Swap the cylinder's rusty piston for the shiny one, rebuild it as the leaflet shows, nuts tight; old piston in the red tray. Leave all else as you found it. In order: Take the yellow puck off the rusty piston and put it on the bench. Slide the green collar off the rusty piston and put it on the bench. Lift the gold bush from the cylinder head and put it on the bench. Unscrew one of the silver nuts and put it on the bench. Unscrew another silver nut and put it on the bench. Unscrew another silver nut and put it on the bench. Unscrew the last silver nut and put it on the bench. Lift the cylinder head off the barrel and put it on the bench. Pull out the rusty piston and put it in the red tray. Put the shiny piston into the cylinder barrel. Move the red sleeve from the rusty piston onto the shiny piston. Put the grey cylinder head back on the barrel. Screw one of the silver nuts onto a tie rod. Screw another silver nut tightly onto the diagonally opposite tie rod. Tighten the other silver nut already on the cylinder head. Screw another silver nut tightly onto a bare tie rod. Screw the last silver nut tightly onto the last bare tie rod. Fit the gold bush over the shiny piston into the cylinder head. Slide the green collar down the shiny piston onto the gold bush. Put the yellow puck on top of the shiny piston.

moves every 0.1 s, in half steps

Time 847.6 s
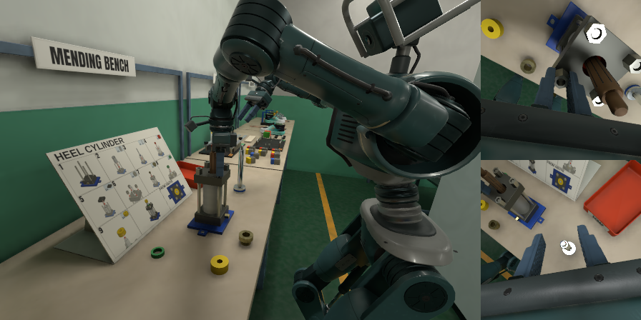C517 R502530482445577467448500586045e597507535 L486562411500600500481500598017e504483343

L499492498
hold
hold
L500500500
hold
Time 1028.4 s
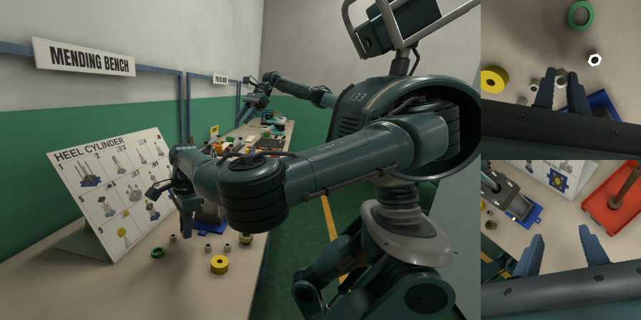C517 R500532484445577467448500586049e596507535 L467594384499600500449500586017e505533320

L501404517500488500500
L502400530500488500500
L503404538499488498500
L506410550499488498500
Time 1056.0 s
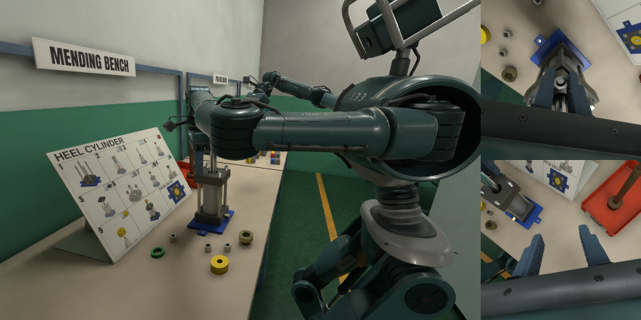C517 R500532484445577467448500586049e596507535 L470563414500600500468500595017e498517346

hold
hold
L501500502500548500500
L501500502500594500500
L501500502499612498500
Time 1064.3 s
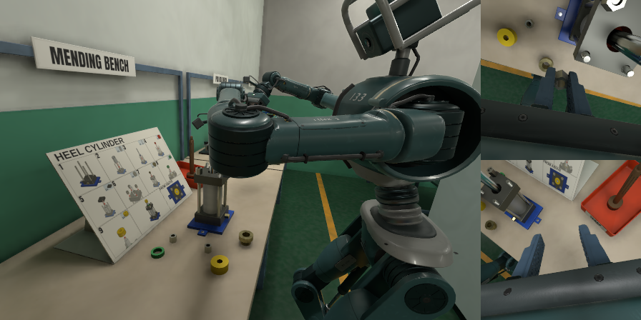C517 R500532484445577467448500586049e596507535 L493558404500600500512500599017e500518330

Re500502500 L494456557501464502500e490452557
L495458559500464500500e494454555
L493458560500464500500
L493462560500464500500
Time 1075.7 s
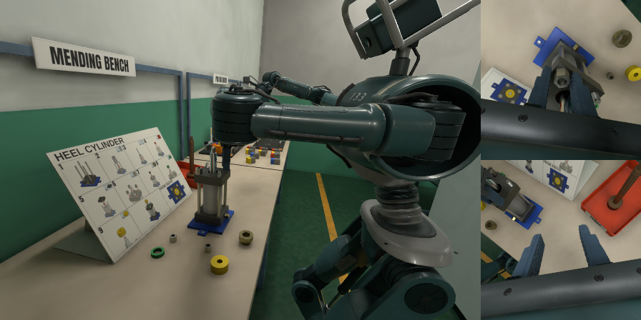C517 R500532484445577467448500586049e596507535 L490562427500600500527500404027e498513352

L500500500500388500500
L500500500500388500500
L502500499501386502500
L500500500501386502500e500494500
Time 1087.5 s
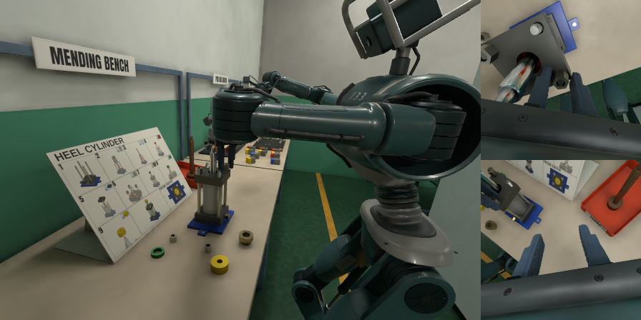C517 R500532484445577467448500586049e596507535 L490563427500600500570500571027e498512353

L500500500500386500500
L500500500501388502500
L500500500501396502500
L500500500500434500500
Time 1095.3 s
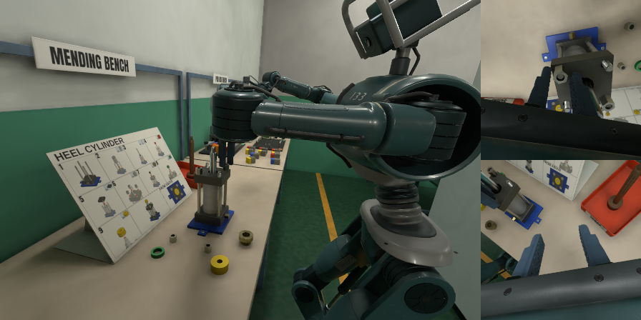C517 R500532484445577467448500586049e596507535 L490559427500600500441500420027e498511352

L500462500500474500500
L497466499500468500500
L495468498500464500500
L495470498500462500500
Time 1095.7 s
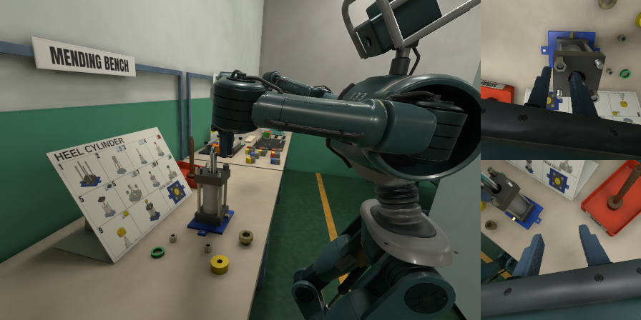C517 R500532484445577467448500586049e596507535 L490551426500600500460500408027e499507353

L494474496500462500500
L494476496500462500500
L491476495500462500500
L489478494498464501500
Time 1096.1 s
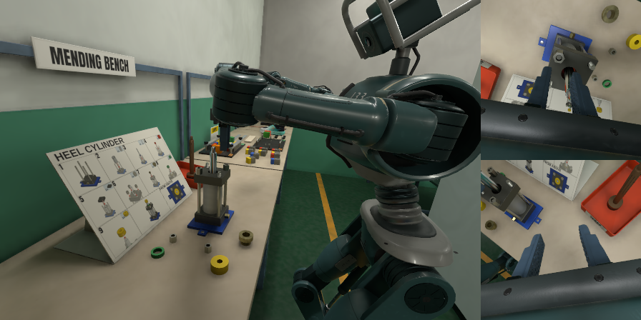C517 R500532484445577467448500586049e596507535 L489546426500600500485500401027e499504352

L488480492500464500500
L488482492500462500500
L485484491500462500500
L483486492500464500500
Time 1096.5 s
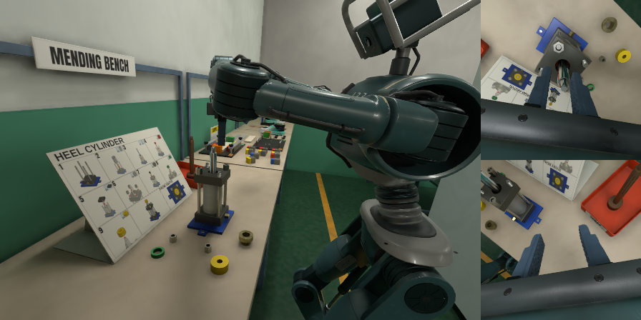C517 R500532484445577467448500586049e596507535 L486542424501600500516500401027e499502352

L483488492501462502500
L483490490501462502500
L480492489500462500500
L480494489500464500500
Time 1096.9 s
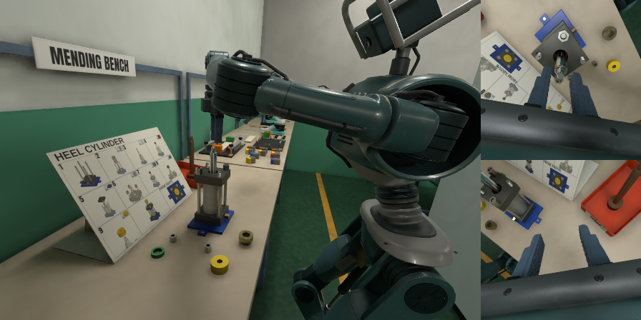C517 R500532484445577467448500586049e596507535 L482539422500600500543500410027e499500350

L483496490500464500500
L483496492500464500500
L483498492500462500500
L485502491500462500500
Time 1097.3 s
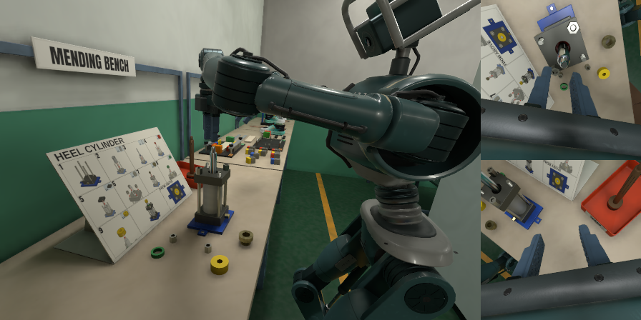C517 R500532484445577467448500586049e596507535 L478538420500600500566500425027e499500350

L485504491500462500500
L486506493498464501500
L486508493498464501500
L489508494501462502500
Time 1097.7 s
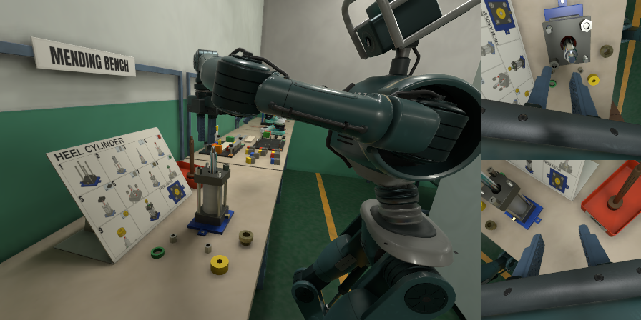C517 R500532484445577467448500586049e596507535 L475540418500600500584499446027e499500349

L489510494501462502500
L490512493500464500500
L490516493500464500500
L490518493500462500500
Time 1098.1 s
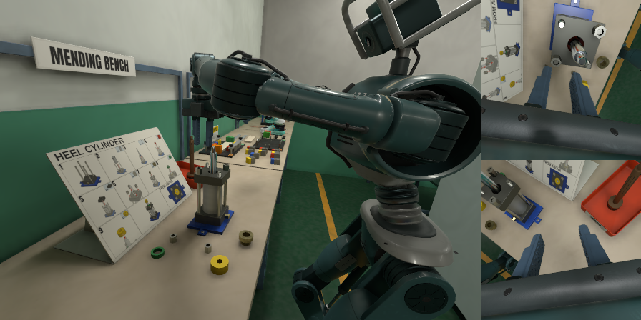C517 R500532484445577467448500586049e596507535 L473542417500600500596500472027e499501348

L492518497500462500500
L492520497500464500500
L495522498501464502500
L497524497501462502500
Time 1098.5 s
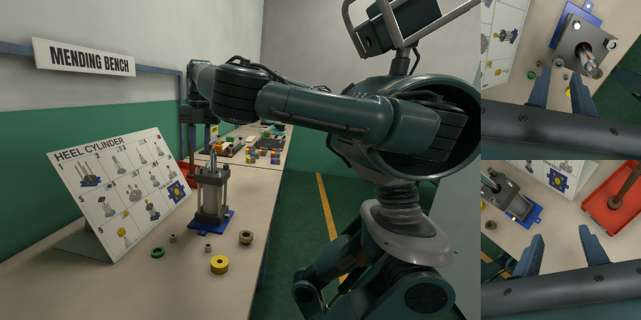C517 R500532484445577467448500586049e596507535 L471547416500600500600500500027e499503347

L497526497500462500500
L497528497500464500500
L497530497500464500500
L497532499500464500500
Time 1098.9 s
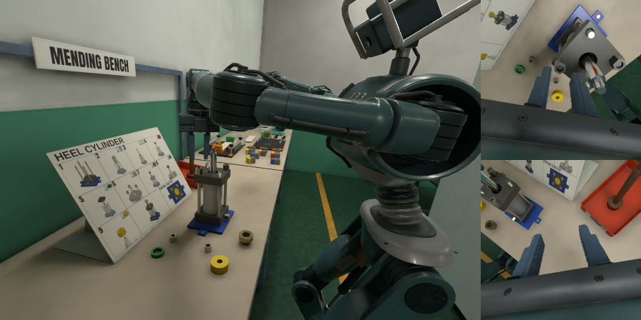C517 R500532484445577467448500586049e596507535 L470553415500600500596500528027e498506346

L498536501500470500500
L500538500500480500500
L500536500500490500500
L502530499
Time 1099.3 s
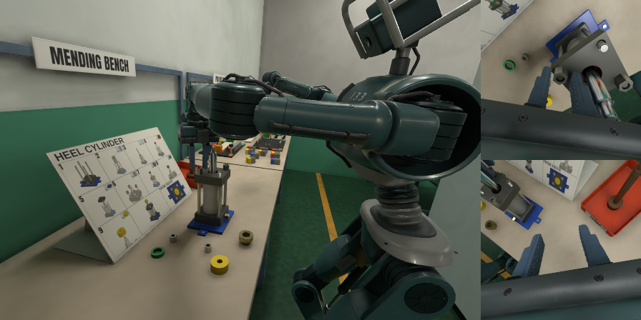C517 R500532484445577467448500586049e596507535 L470561415500600500590500544027e498510346

L500518500
L500508500
hold
hold
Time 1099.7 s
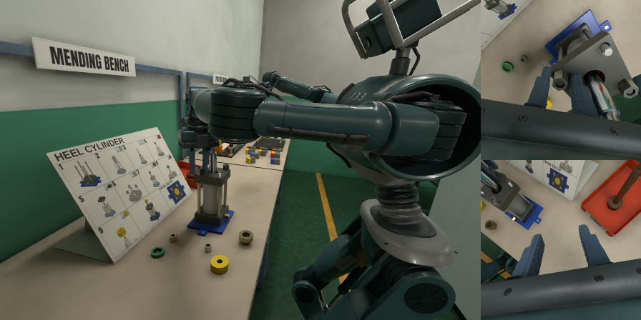C517 R500532484445577467448500586049e596507535 L470563415500600500590500543027e498511346

L500498500500500500473
hold
hold
L500500500
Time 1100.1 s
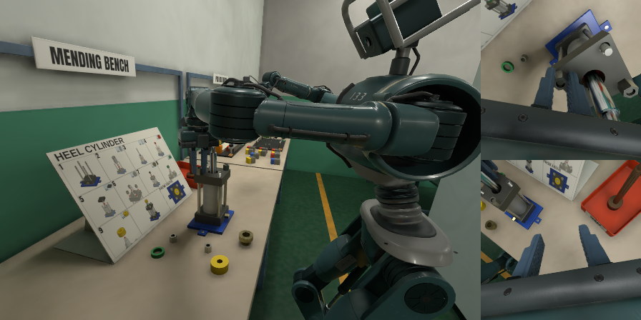C517 R500532484445577467448500586049e596507535 L470563415500600500590500544017e498511346

hold
hold
L500500500500518500500
L500500500500536500500
L499500498500544500500
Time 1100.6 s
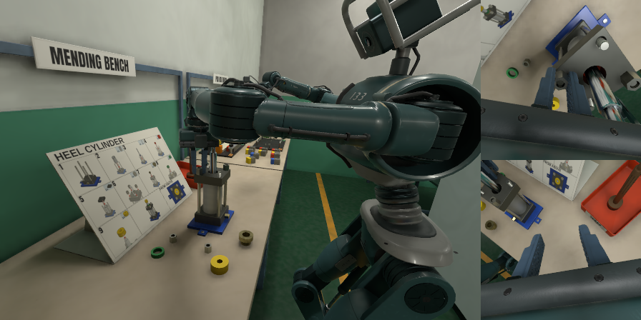C517 R500532484445577467448500586049e596507535 L470563415500600500596500528017e498511346

L499500498500544500500
L499500498500544500500
L497500499500544500500
L497500499500544500500
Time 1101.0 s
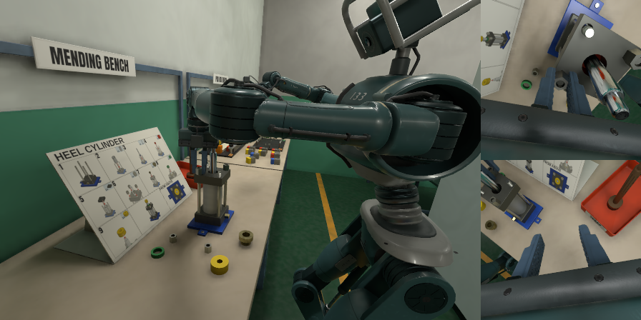C517 R500532484445577467448500586049e596507535 L470563415500600500600500495017e498511346

L497500499500544500500
L497500499500544500500
L497500499499544498500
L497500499499544498500
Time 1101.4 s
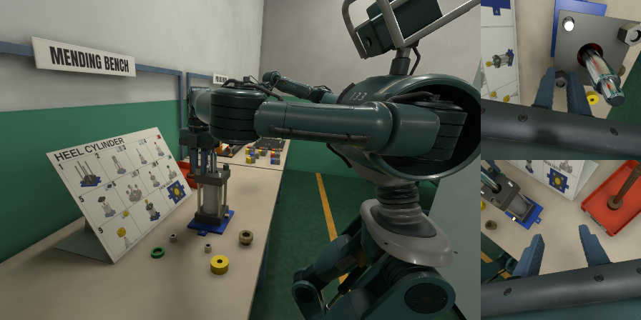C517 R500532484445577467448500586049e596507535 L471563415500600500593500463017e498511346

L496500500500542500500
L496500500500544500500
L496500500499544498500
L496500500499544498500
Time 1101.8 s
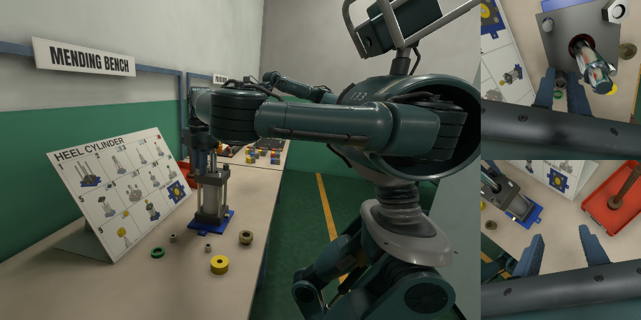C517 R500532484445577467448500586049e596507535 L471563415500600500576500435017e498511345

L496500500500542500500
L494500501500532500500
L494500501500520500500
L494500501500516500500
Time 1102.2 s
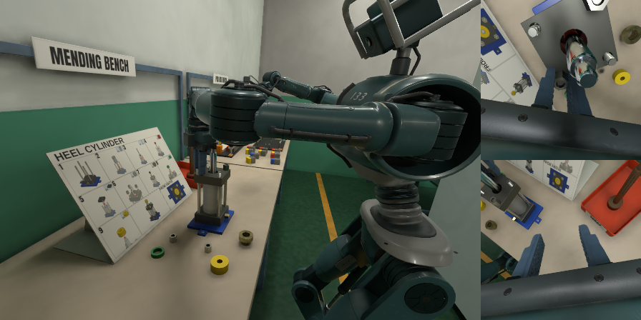C517 R501532484445577467448500586049e596507535 L471563415500600500561500420017e498511345

L494500501500514500500
L494500501500514500500
L494500501500514500500
L494500501500516500500
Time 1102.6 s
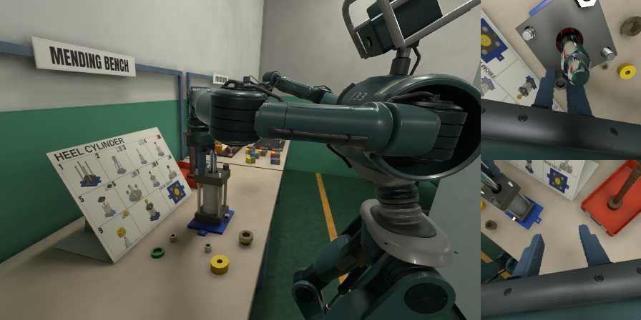C517 R500532484445577467448500586049e596507535 L471563415500600500552500414017e498512345

L494500501499516498500
L494500501499514498500
L494500501500514500500
L494500501500514500500
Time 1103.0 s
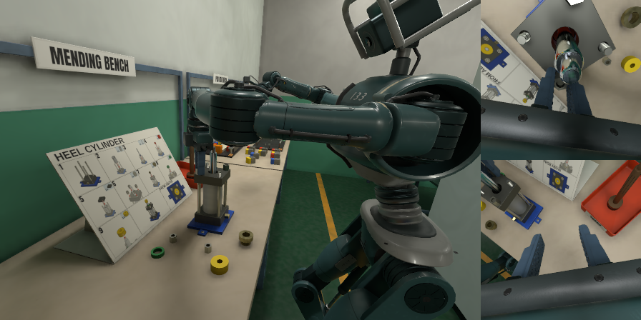C517 R500532484445577467448500586049e596507535 L471563415500600500542500409017e498512345

L494500501500514500500
L492500501500516500500
L492500501500516500500
L492500501500514500500
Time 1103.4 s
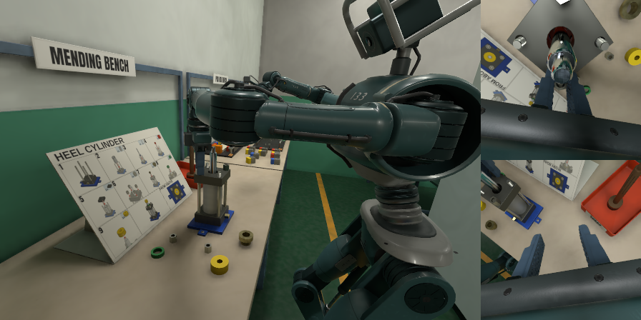C517 R501532484445577467448500586049e596507535 L471563415500600500531500405017e498512345

L492500501500514500500
L498502501500500500500
hold
hold
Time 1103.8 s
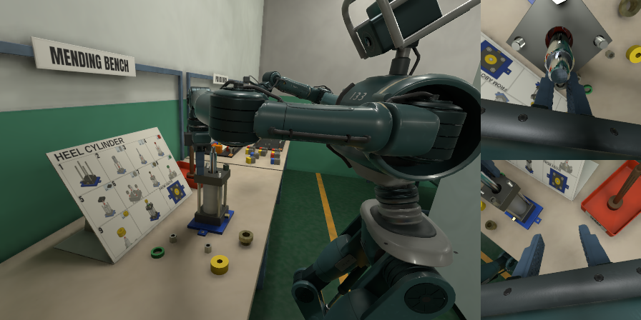C517 R500532484445577467448500586049e596507535 L471563415500600500529500404017e498512345

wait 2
L498502501500502500500
L498502501500520500500
L498502501500536500500
L498502501500528500500
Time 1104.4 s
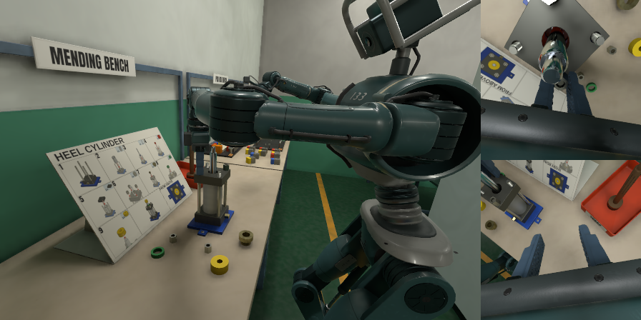C517 R500532484445577467448500586049e596507535 L471563415500600500517500401017e498512345

hold
hold
L498502501500518500500
L498502501500532500500
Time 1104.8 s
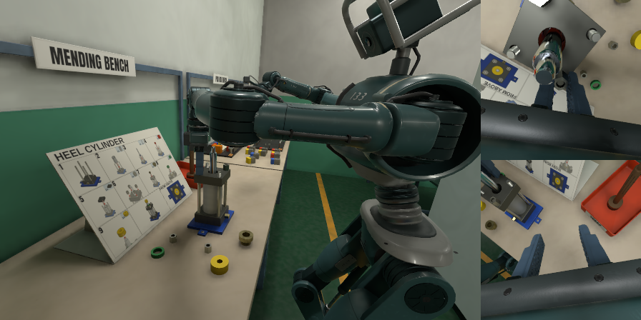C517 R500532484445577467448500586049e596507535 L471563415500600500512500401017e498512345

L498502501500524500500
hold
hold
L499502503500512500500
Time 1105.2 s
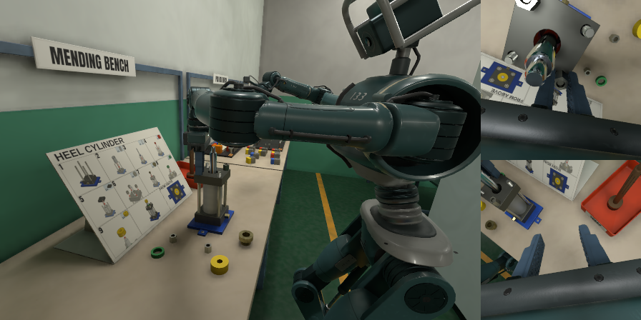C517 R500532484445577467448500586049e596507535 L471563415500600500499500400017e498512345

L499502503499520498500
L499502503499516498500
L499502503500508500500
hold
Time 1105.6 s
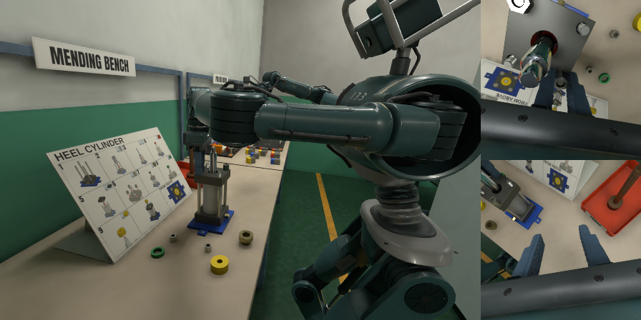C517 R500532484445577467448500586049e596507535 L471563415500600500491500400017e498512345

hold
L499502503500514500500
L499502503500522500500
L499502503500518500500
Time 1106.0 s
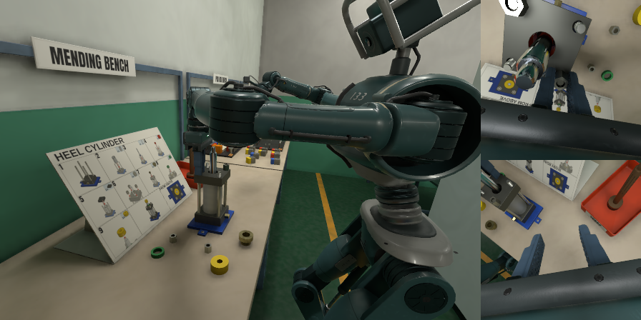C517 R500532484445577467448500586049e596507535 L471563415500600500483500401017e498512345

hold
hold
L500500500500500500500
hold
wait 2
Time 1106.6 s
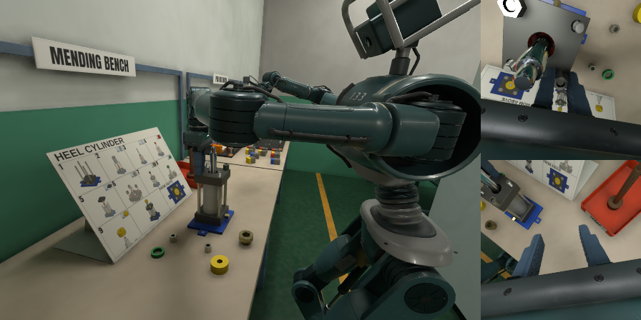C517 R500532484445577467448500586049e596507535 L471563415500600500482500402017e498512345

L498500501500500500510
hold
L500500500
hold
hold
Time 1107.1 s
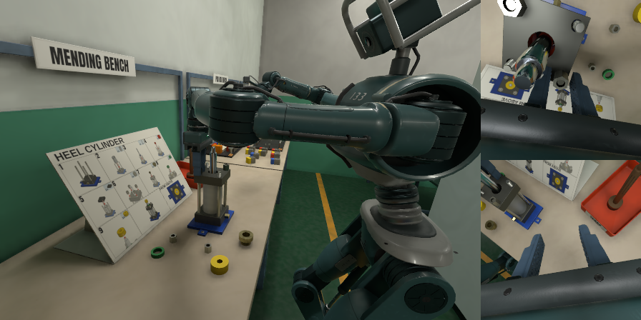C517 R500532484445577467448500586049e596507535 L471563415500600500482500402027e498512345

L500490500500504500500
L499476503
L498462501498494501500
L499454498498480501500
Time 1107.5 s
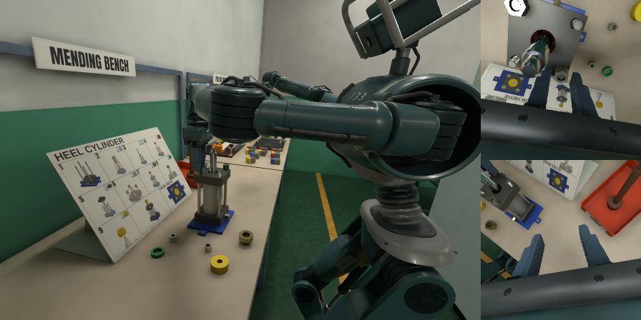C517 R500532484445577467448500586049e596507535 L471560415500600500481500402027e498510345

L494460492500470500500
L489474485500464500500
L483494477500462500500
L481508471500462500500
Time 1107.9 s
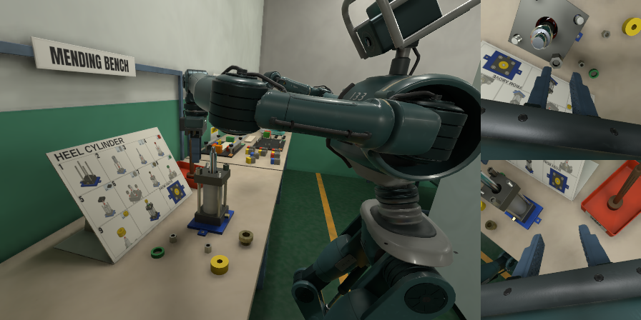C517 R500532484445577467448500586049e596507535 L469553412500600500507500400027e498507344

L479518468500462500500
L479522468500462500500
L479526468500462500500
L480530469500462500500
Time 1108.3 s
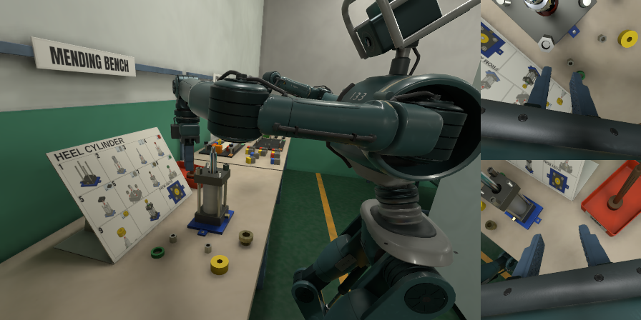C517 R500532484445577467448500586049e596507535 L464557405501600500535500406027e498509339

L484530472501462502500
L485530476501462502500
L485534476500462500500
L485536476500462500500
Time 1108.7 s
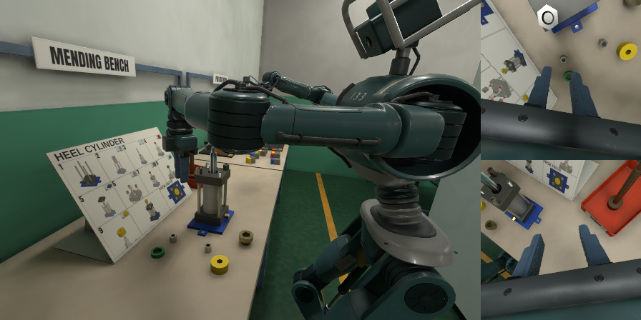C517 R500532484445577467448500586049e596507535 L461564399500600500561500420027e499512335

L487538480500462500500
L488540481500462500500
L488540483500462500500
L491544484500462500500
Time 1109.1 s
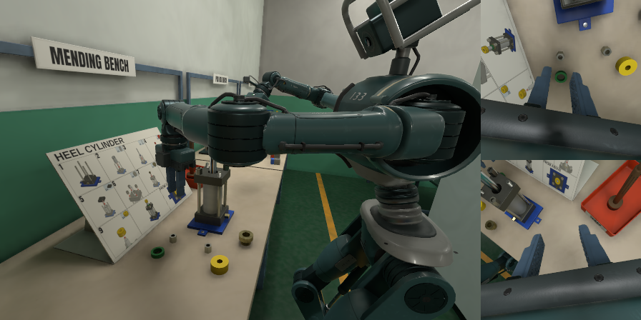C517 R500532484445577467448500586049e596507535 L458573395501600500581500441027e499516332

L492546486500464500500
L493548488498462501500
L493548490499462503500
L495550493501462502500
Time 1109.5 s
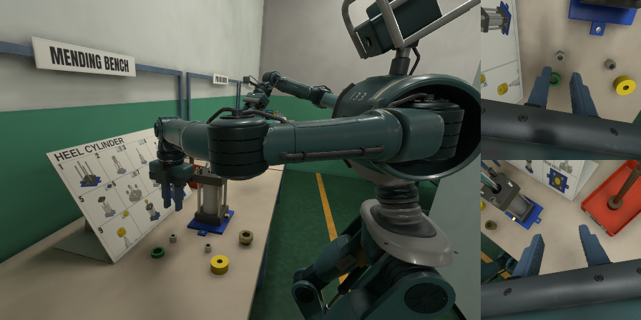C517 R500532484445577467448500586049e596507535 L456583392500600500594500467027e500521332

L496552495500462500500
L498554496500464500500
L499548498500468500500
L499538498500476500500
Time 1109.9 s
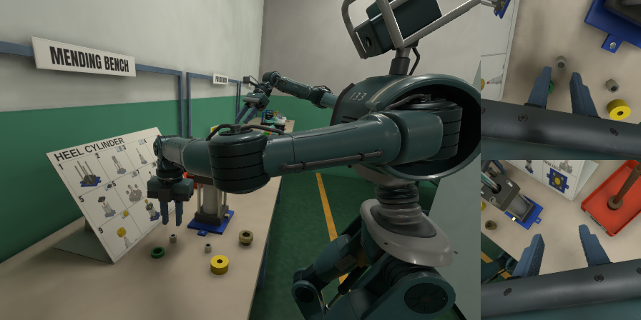C517 R500532484445577467448500586049e596507535 L456594391501600500600499493027e500527333

L500522500501486502500
hold
L500500500500500500500
hold
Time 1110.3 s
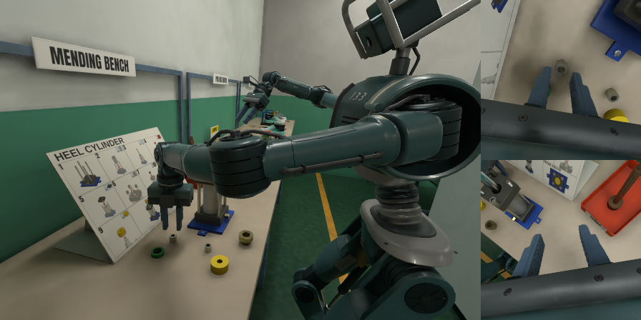C517 R500532484445577467448500586049e596507535 L456597391500600500600500500027e501528333

hold
L501506502
L501518502
L502534499
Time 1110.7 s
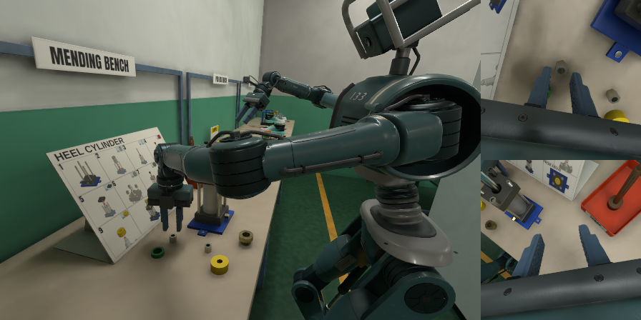C517 R500532484445577467448500586049e596507535 L455599391500600500600500499027e501529333

L502542499
L500536500
L500524500
L500512500
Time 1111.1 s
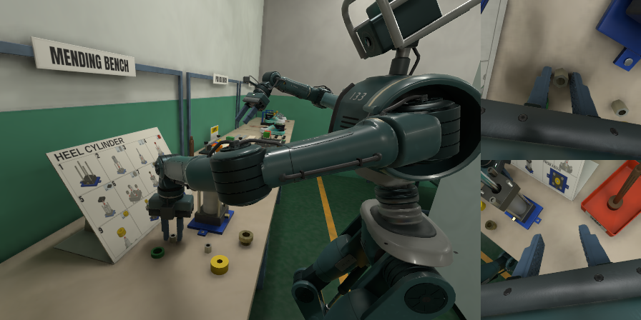C517 R500532484445577467448500586049e596507535 L456606391500600500600500499027e501532335

hold
hold
L500500500500500500473
hold
